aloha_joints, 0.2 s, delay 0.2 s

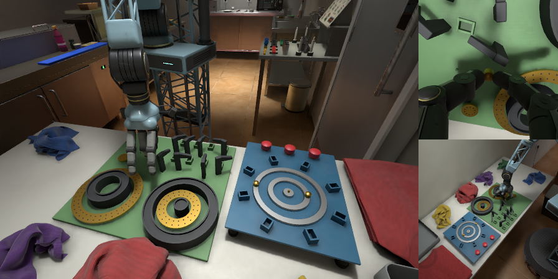R joints -33 37 2 121 -2 23 10, 515 308 100, 0 0 -100, 90 43 0, 10, tips 0 -17 176, 30 103 172, 0 16 178, -30 105 172. Torso joints 574. Camera 889 744 533, -70 -39 -60, -47 88 -3
[-0.572, 0.645, 0.027, 2.106, -0.034, 0.394, 0.181, 0.07, 0.000, -0.017, 0.176, 0.030, 0.103, 0.172, 0.000, 0.016, 0.178, -0.030, 0.105, 0.172, 0.574]

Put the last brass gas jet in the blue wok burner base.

[-0.696, 0.564, 0.011, 2.010, -0.008, 0.575, 0.317, 0.00, 0.000, -0.010, 0.173, 0.030, 0.097, 0.175, 0.000, 0.006, 0.174, -0.030, 0.097, 0.175, 0.574]
